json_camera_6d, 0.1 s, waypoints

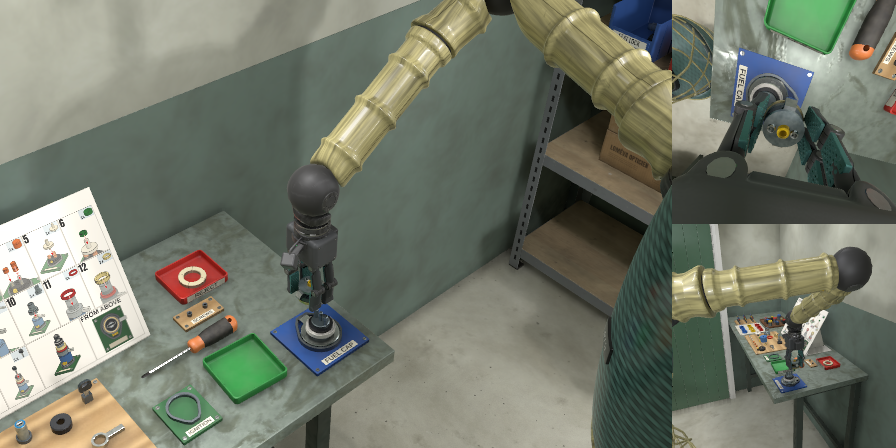R -47 119 1551, -4 76 65, -67 -50 55, 48. Camera 1201, 4 -76 -64
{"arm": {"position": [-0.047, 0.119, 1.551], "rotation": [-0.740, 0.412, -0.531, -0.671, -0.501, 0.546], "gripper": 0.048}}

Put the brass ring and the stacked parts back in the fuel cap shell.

{"arm": {"position": [-0.027, 0.138, 1.539], "rotation": [-0.732, 0.423, -0.534, -0.680, -0.493, 0.542], "gripper": 0.046}}
